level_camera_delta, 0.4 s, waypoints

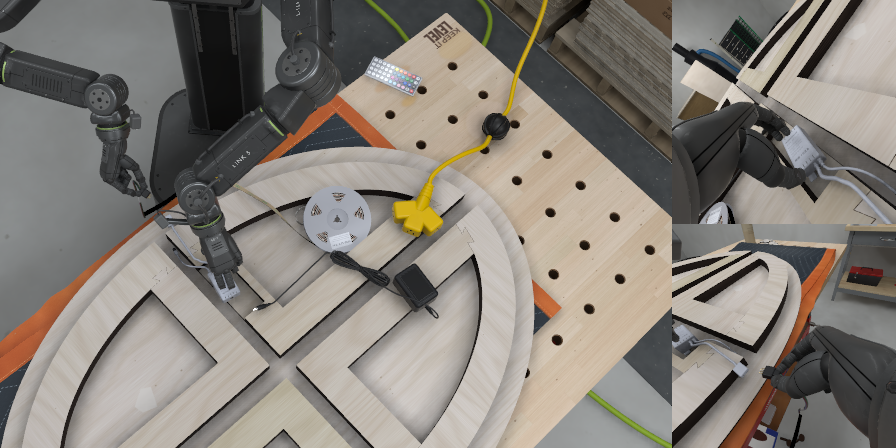R -299 1547 713, 60 75 -28, -61 21 -76, 0, tips 13 32 104, 13 49 105, 5 38 53, -9 36 47, -18 35 43. L -130 1556 545, 4 100 2, -44 0 90, 46, tips 13 -10 104, 20 -68 105, 6 -69 105, -8 -34 55, -18 -33 50. Camera 1643, 6 92 38, 100 -6 0

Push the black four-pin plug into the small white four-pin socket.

R501500500499499500501t503515494i503484493m500500500r500500500l501499501 L485496519496536511489t500494500i500507500m500507500r500500500l500500501
